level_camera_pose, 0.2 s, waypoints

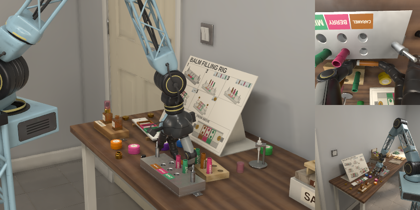R 79 627 1423, 15 98 9, -43 -2 90, 61, tips 0 -43 176, 30 119 162, 0 41 178, -30 122 159. Base. Camera 1452, 0 30 96, 100 0 0
R520657606515598509457498590061t500500500i500500500m500500500r500500500 B500500500

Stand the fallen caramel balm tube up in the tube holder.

R518657609520597513456497590057t500502500i500504496m500499500
